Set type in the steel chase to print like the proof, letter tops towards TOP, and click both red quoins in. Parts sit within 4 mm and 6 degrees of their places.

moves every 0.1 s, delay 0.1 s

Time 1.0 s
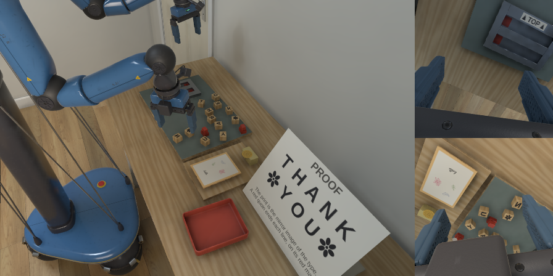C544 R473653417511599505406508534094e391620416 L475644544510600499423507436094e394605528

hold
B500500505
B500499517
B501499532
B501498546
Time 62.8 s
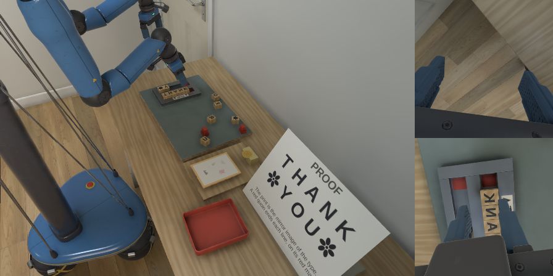C544 R471682523526594524551508414037e407642447 L432666589509600503456507410094e364628542

R556500486498497495500
R553503486497497496500
R542506488498497497500
R529508492499497498500
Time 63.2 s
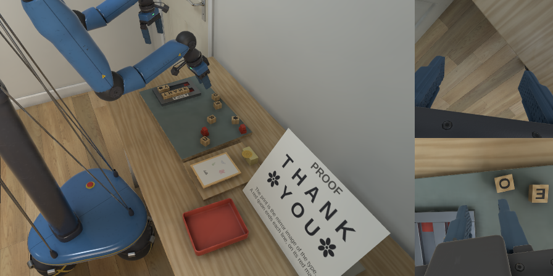C544 R496683516529593522556502417037e418639452 L432666590509600503456507410094e364628542

R514506496
hold
hold
R499499500500500499500
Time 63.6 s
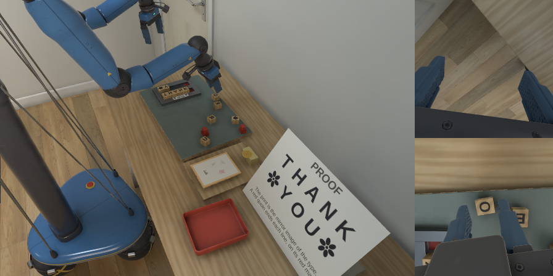C544 R504685514530593522558501419037e422637453 L432666589509600503456507410094e364628542

R500500500
R502507502
R505520504
R505525503
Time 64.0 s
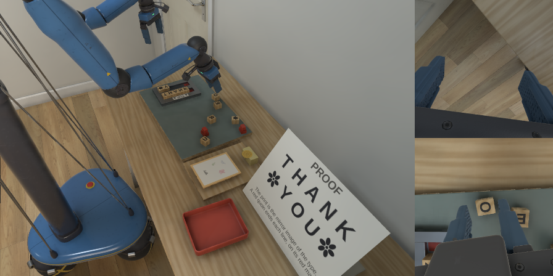C544 R504686514531593522558500419037e422637453 L432666589509600503456507410094e364627542

R502520501
R500512500
hold
hold
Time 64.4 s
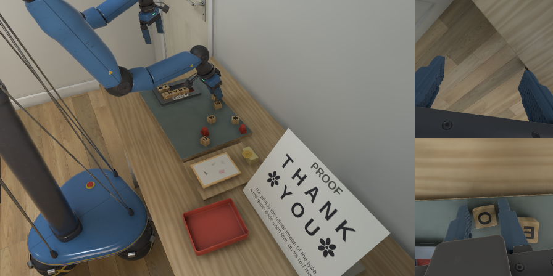C544 R506695515531593522558500419037e424637454 L432666590509600503456507410094e364628542

hold
R500500500
R500500500500500500463
hold
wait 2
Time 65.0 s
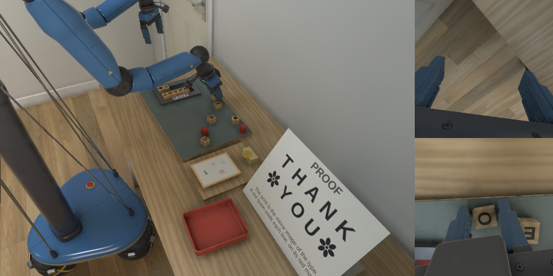C544 R506695515531593522558500419037e424637454 L432666590509600503456507410094e364628542

hold
hold
R500492500
R500477500
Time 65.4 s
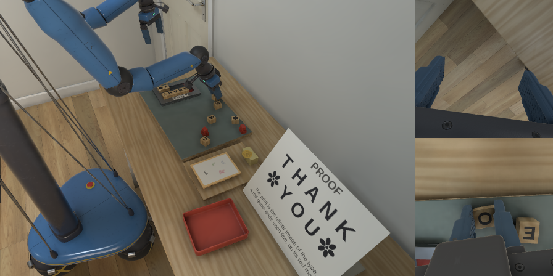C544 R506695515531593522558500419027e423637454 L432666589509600503456507410094e364628542

R490469504501501500500
R472470509502503502500
R458479513503504503500
R452488516503504504500
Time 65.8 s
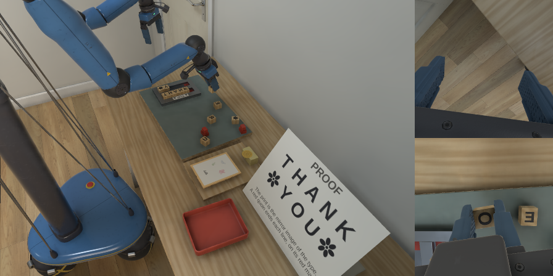C544 R500684517530593523556502417027e420638453 L432666589509600503456507410094e364627542

R448496518503504505500
R448501518503504504500
R449504517503504503500
R449507517503504501500
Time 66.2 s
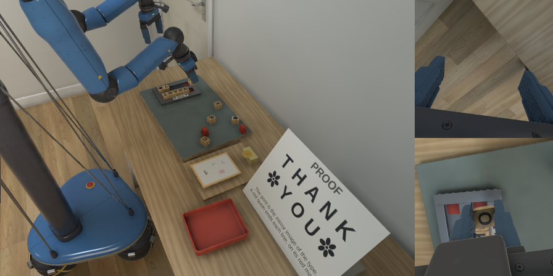C544 R478681524527593525550509414027e410641450 L432666590509600503456507410094e364627542

R457510514502504500500
R470512510502504499500
R483510506
R493505502
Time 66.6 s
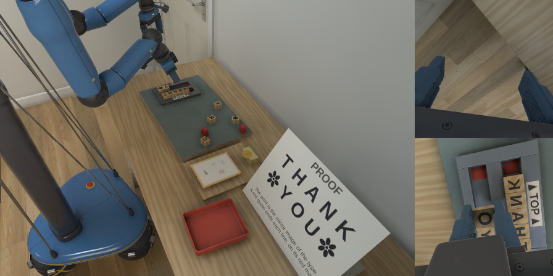C544 R459685531529592526545512411027e403642446 L432666589509600503456507410094e364627542

hold
hold
hold
R500507500500501499500
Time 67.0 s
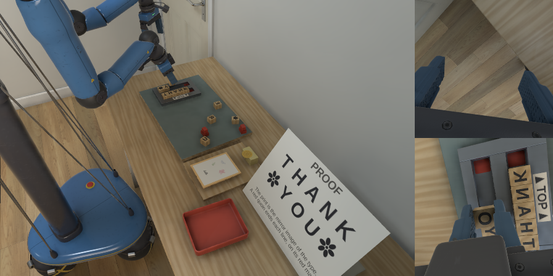C544 R457687531529592527544512411027e403642446 L432666589509600503456507410094e364627542

R500514500
R500513500501500499500
R500508500
R500504499
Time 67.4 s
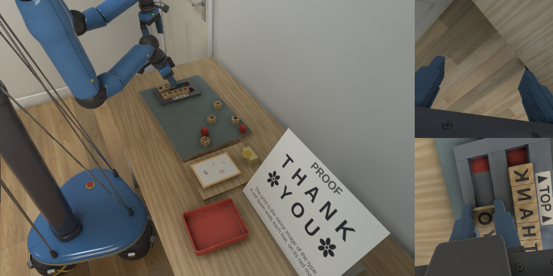C544 R457691531530591527544512411027e402642445 L432666590509600503456507410094e364628542

R500502498499500500500
R499502499496500498500
R499503500493500496500
R498504500493500496500
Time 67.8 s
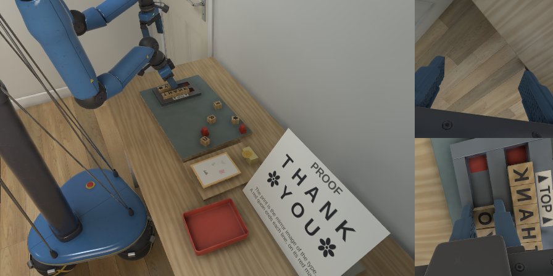C544 R457693531531592525544509411027e402642445 L432666589509600503456507410094e364627542

R498504500494500498500
R498503500497500499500
R498501500
hold
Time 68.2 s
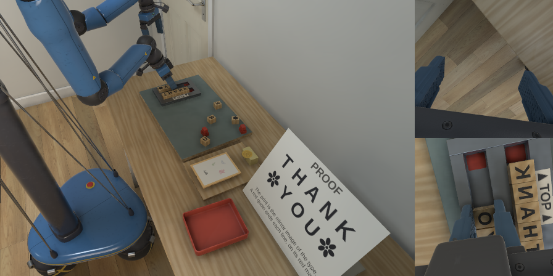C544 R457694531535592517544500410027e403642448 L432666589509600503456507410094e364627542

hold
R499501499500500501510
hold
hold
hold
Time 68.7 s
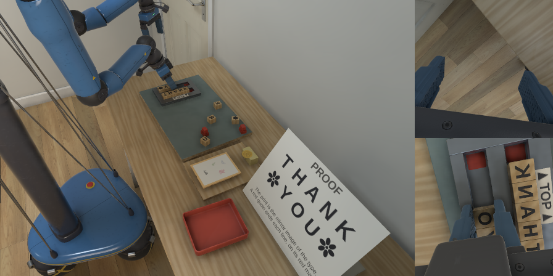C544 R457694531535592517544500410027e403642448 L432666590509600503456507410094e364628542

hold
hold
R500498500
R500489500
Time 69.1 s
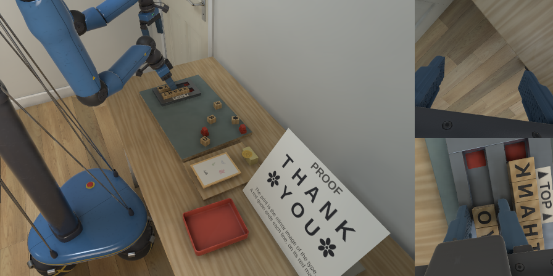C544 R456694531535592517544500410037e403642448 L432666589509600503456507410094e364628542

R500480498501503500500
R504479489507517505500
R509483478513531510500
R515488466516538512500
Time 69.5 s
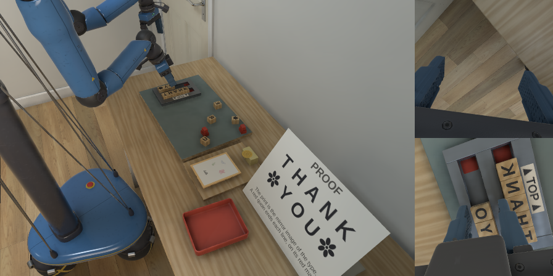C544 R458687527533593518527509404037e402642447 L432666590509600503456507410094e364627542

R518491456516540513500
R520493450514540513500
R521495448511539511500
R522497447509539509500
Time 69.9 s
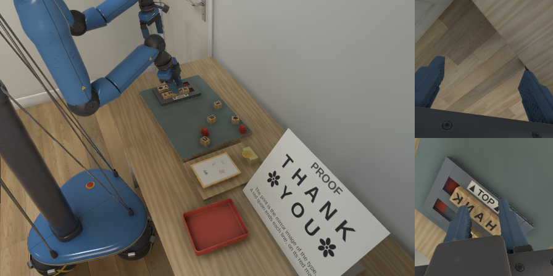C544 R466683507527594521464530412037e399643437 L432666589509600503456507410094e364627542

R522498447508539508500
R522498446508539507500
R522499446508539506500
R522500446508539506500
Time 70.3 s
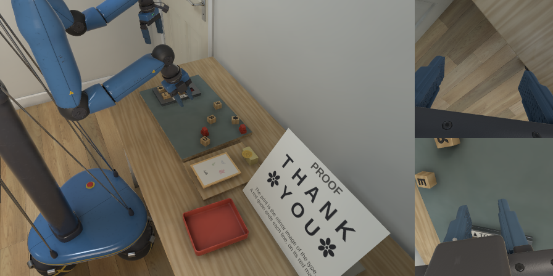C544 R475682483527595519418533454037e394643432 L432666590509600503456507410094e364628542

R523501446509539507500
R523502447511540508500
R522503449512540509500
R519505454513540510500
